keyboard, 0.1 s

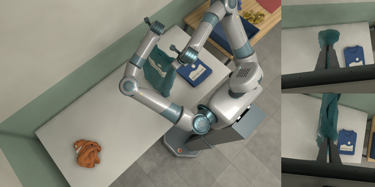R 206 995 576, -11 92 37, 73 -18 66, 7. L 54 995 741, -11 92 37, 73 -18 66, 6. Base. Camera 2425, -1 94 35, 100 1 0

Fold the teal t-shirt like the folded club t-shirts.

R> a9 f11 s8 L> a9 f11 s7 k1 l1
